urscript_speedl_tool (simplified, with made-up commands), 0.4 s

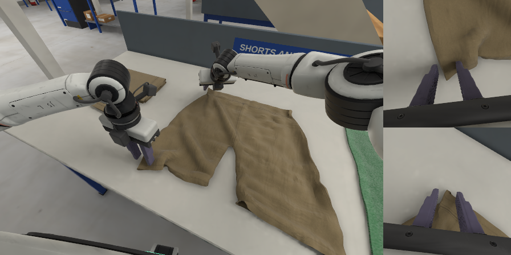R 84 406 599, -6 75 66, 100 0 10, 36. L -145 413 242, -1 100 0, 91 1 -41, 37. Base. Head 9 49. Camera 1246, 0 75 66, 100 0 0

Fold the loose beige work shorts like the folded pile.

right: speedl(in_tool([-0.028, 0.001, 0.034, 0.00, 0.00, 0.00]), a=5)
right: rq_move(183)
left: speedl(in_tool([-0.005, 0.002, 0.047, 0.00, 0.00, 0.00]), a=5)
left: rq_move(181)
set_base([0.000, 0.000, 0.000])
set_head([0.00, 0.00])
